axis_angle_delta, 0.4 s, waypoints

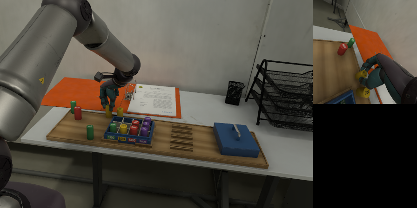R 719 -104 62, 0 0 -100, 80 60 1, 19, tips 15 28 124, 24 61 126, 7 62 125, -10 40 65, -21 39 59. Base. Camera -205 -222 538, 90 -7 -44, -4 -100 8

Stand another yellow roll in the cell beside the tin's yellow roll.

position: -0.3 -0.3 3.5; gripper: 0.4; thumb: 0.1 1.0 -0.2; index: -0.1 -0.6 -0.2; middle: 0.0 -0.4 -0.2; ring: 0.0 0.0 -0.5; little: 0.1 0.1 -0.4
base: 0.0 0.0 0.0
